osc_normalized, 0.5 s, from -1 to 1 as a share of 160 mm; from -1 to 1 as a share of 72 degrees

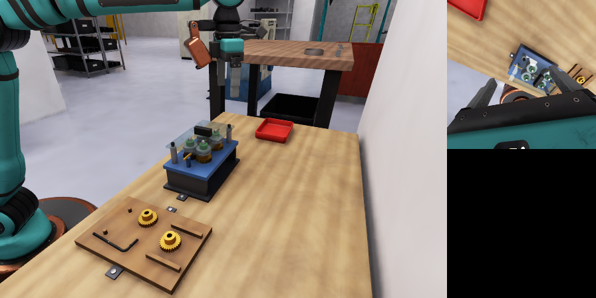R 749 299 245, 0 0 -100, 59 -81 0, 110. Camera 952 -309 412, -29 82 -49, 94 33 0

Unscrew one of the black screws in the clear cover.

[0.034, -0.017, -0.312, -0.001, 0.001, -0.007, 0.35]
